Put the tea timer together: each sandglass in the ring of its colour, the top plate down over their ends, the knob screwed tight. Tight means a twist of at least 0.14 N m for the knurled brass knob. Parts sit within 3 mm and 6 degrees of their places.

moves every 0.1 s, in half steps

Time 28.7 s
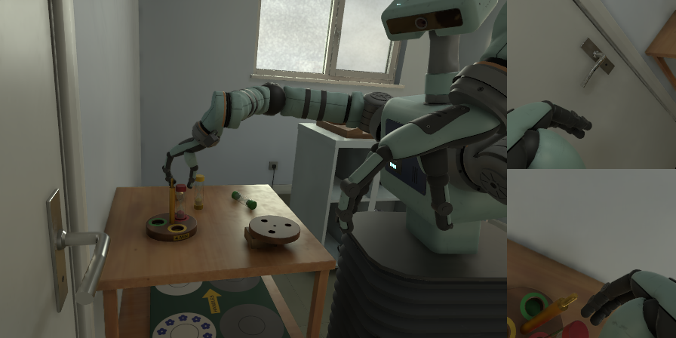C516 R464567441500600500404500527036t513514605i518563606m504564605e516522504 L537532324500600500600500509080t513510603i518411604m503410605e621526305

R516468549500482500500
R521478570500474500500
R523488583500470500500
R523500579501470498500
R521508568501474498500
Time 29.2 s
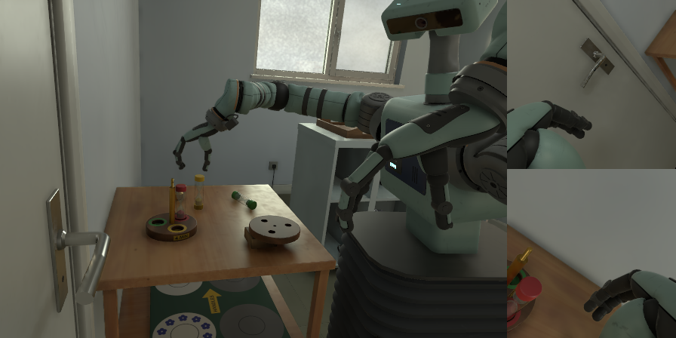C516 R469563459499600500400499504046t513510605i518568605m504568605e522522527 L538532325500600500600500509080t513510603i518411604m503410605e621526305

R515516550500480500500
R510518534500488500500
R506512517501494498500
hold
hold
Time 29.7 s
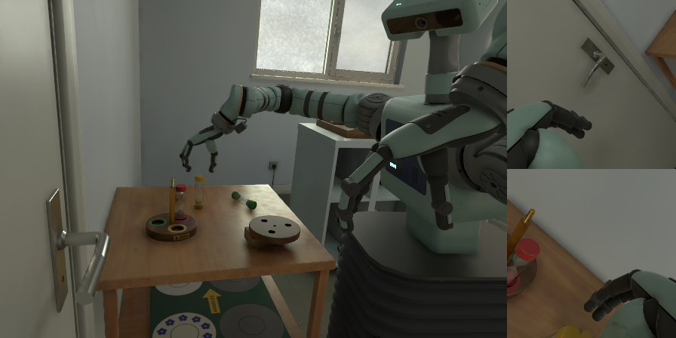C516 R471567466500600501400500493046t513510605i518568605m504568605e526525536 L538532325500600500600500509080t513510603i518411604m503410605e621526305

hold
R501506503t500507500i500495500m500495500
R501518503
R503522502i500495500m500495500
R503520502t500505500i500495500m500495500
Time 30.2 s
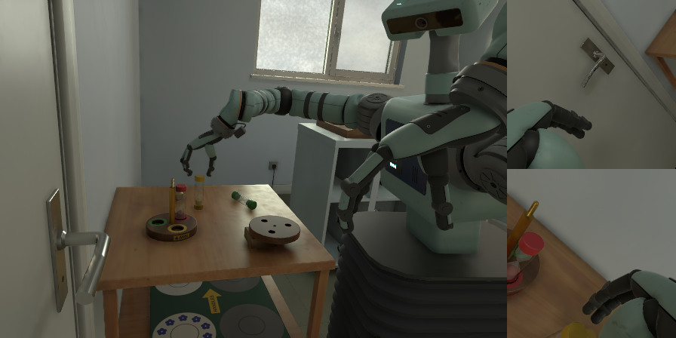C516 R471570466500600501400500493035t513516605i518564606m504563605e526527536 L538532325500600500600500509080t513510603i518411604m503410605e621526305

R502516501t500505500i500494500m500495500
R502510501i500494500m500495500
Rt500505500i500494500m500495500
Rt500505500i500494500m500495500
Rt500505500i500494500m500495500
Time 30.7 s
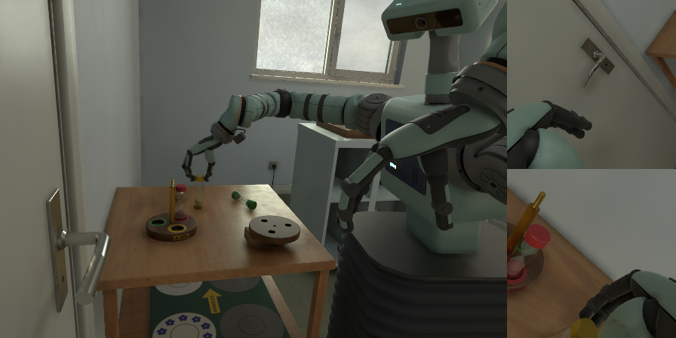C516 R471573466500600501400500493022t513522605i518556606m504556605e526528536 L538532325500600500600500509080t513510603i518411604m503410605e621526305

Rt499500500m500495500
Rt500505499i500497499m500499500
Rt500511497i500495498m500499499
Rt501517495i499493497m500498498
Ri499492497m500496498
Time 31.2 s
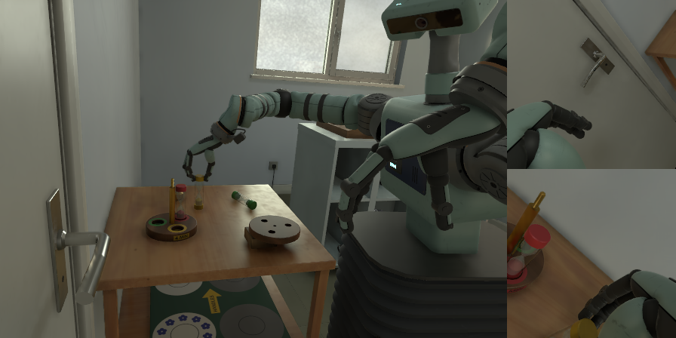C516 R471573466500600501400500493019t513523605i518554605m504555605e526528536 L538532324500600500600500509080t513510603i518411604m503410605e621526305

R502496501t502514496i499491497m500495498
R503482495t501511497i500492498
R504468481497498501500t501509498
R508464458497492501500t501507498i500494499m500496499
R513464438500486500500t501505499i499495499m500497499
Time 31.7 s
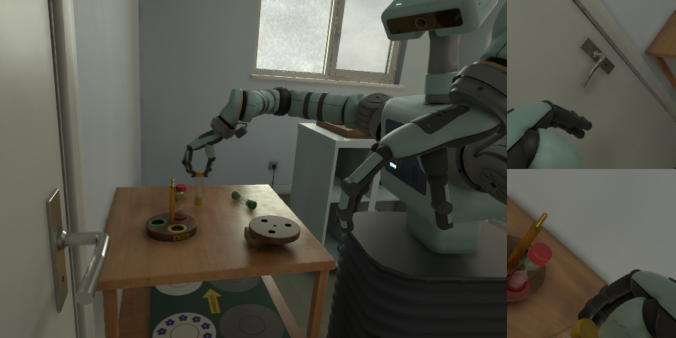C516 R472568461500600500400500490019t513523605i518554606m503555605e524526533 L538532325500600500600500509080t513510603i518411604m503410605e621526305

R518464418500480500500i499496499
R520466407500478500500m500498500
R512472400500478500500t500506499
R501482403500478500500
R482500420497478501500
